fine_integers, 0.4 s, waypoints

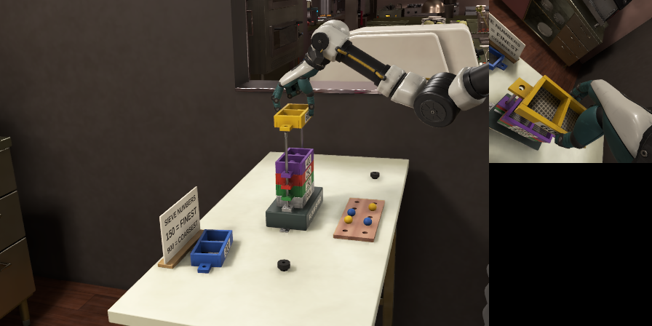R 585 -519 1052, -2 -13 -99, 100 -8 0, 66, tips 15 4 125, 24 86 125, 7 86 125, -10 43 56, -22 42 51. Base. Camera 339 911 1375, 25 -92 -31, -97 -25 -5
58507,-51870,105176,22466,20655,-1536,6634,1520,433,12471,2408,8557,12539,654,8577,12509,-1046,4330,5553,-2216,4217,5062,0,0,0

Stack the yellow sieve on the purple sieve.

58628,-51876,104125,22559,20653,-1310,5147,1717,3815,12054,2258,6839,12437,608,6945,12210,-1069,4361,5541,-2173,4215,5052,7,10,3
